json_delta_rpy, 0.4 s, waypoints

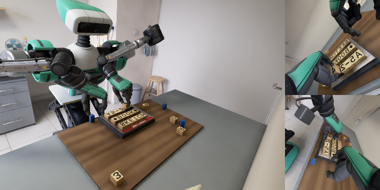R 423 -136 98, -1 0 -100, 26 97 0, 24, tips 15 20 124, 15 74 126, 6 44 74, -10 40 66, -21 40 59. L 406 33 76, 20 27 -94, -98 -1 -21, 14, tips 15 -27 124, 15 -66 125, 6 -45 63, -10 -42 56, -22 -41 51. Base. Camera 910 -423 429, -60 68 -41, 71 69 10

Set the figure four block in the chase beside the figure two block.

{"right": {"position": {"x": 0.3, "y": -0.1, "z": -0.3}, "thumb": {"thumb_x": 0.2, "thumb_y": 0.1, "thumb_z": 0.0}, "index": {"index_x": -0.1, "index_y": 0.3, "index_z": 0.0}, "middle": {"middle_x": -0.1, "middle_y": 0.1, "middle_z": 0.3}, "ring": {"ring_x": -0.1, "ring_y": -0.1, "ring_z": 0.0}, "little": {"little_x": 0.3, "little_y": 0.1, "little_z": 0.0}}, "left": {"position": {"x": -2.8, "y": -1.3, "z": -15.7}, "rotation": {"roll": 0.2, "pitch": 0.9, "yaw": 1.0}, "grip": 0.00, "thumb": {"thumb_x": 0.8, "thumb_y": -15.8, "thumb_z": -4.3}, "index": {"index_x": 2.1, "index_y": 14.8, "index_z": -4.6}, "middle": {"middle_x": 0.0, "middle_y": -0.1, "middle_z": 0.0}, "ring": {"ring_x": -0.1, "ring_y": 0.2, "ring_z": 0.3}, "little": {"little_x": 0.5, "little_y": 0.4, "little_z": 0.7}}, "base": {"forward": -0.1, "left": 0.0, "turn_left": 0.0}}
